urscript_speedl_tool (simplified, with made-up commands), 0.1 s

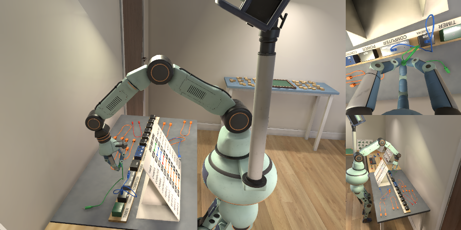R -227 712 987, 32 95 3, -73 27 -62, 7, tips 0 -12 147, 10 8 147, -8 4 145. Base. Camera 843, 2 41 91, 100 -4 0

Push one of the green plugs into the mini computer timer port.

speedl(in_tool([-0.029, 0.001, -0.015, -0.06, 0.17, -0.53]), a=5)
rq_move(255)
set_thumb([0.000, 0.000, 0.000])
set_index([0.000, 0.000, 0.000])
set_middle([0.000, 0.000, 0.000])
set_base([0.000, 0.000, 0.00])
